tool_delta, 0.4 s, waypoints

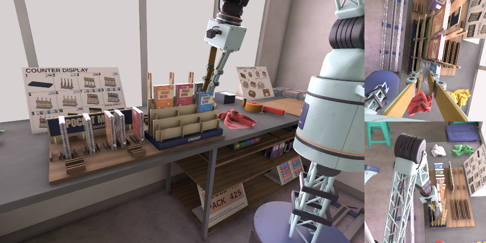R 118 124 797, -16 96 25, -52 -29 80, 20. Base. Camera 354, 1 34 94, 100 -4 0

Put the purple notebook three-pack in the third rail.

R526499452503503482503 B500500500
